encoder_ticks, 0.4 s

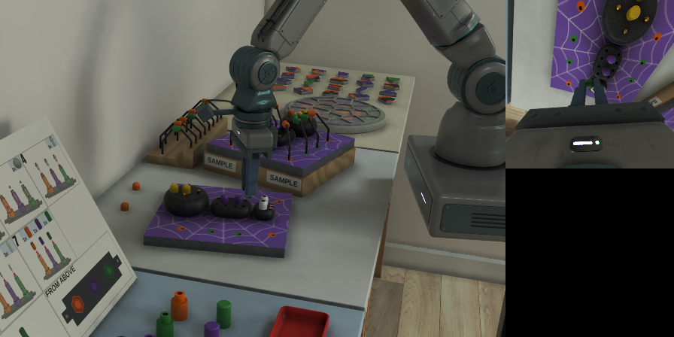R joints -6 36 22 108 -19 41 21, 509 196 893, -1 0 -100, 33 -94 0, 15. Torso joints 521. Base. Camera 465 1450 1419, 3 -93 -36, -100 -5 5
1976,2453,2301,3272,1828,2511,2282,15,521,0,0,2048

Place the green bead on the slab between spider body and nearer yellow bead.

2023,2532,2294,3092,1832,2610,2184,0,521,0,0,2048
